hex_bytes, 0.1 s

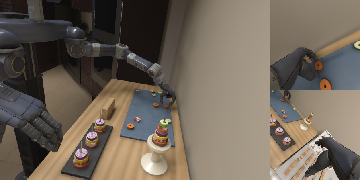R -199 268 269, 0 100 1, 98 0 18, 96, tips 15 -12 123, 21 106 124, 4 106 125, -13 107 122, -28 104 102. L 270 494 926, 0 100 0, -100 0 -1, 42, tips 15 -18 125, 24 -75 126, 6 -75 126, -10 -40 66, -22 -39 59. Base. Camera 542, 5 42 91, 99 -12 0

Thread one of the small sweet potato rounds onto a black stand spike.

8008008008008008000008008008008008008008008008008008008008008008007FD7FC857800800800A728017E7801800823800800822800800800800800800800800800800
